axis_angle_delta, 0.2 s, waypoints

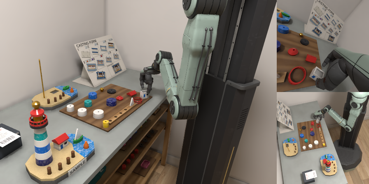R -46 -452 70, 0 -3 -100, -11 -99 3, 31, tips 19 22 149, 20 92 150, 8 53 90, -13 49 79. Base. Camera 692 549 634, -51 -74 -43, -84 54 6

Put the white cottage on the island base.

position: 0.2 -0.1 -2.2; rotation: -0.93 0.30 -0.19 0.1; gripper: 2.3; thumb: 0.0 0.6 0.0; index: 0.0 -0.6 0.0; middle: 0.0 0.0 -0.1; ring: 0.0 0.0 -0.1
base: 0.0 0.0 0.0
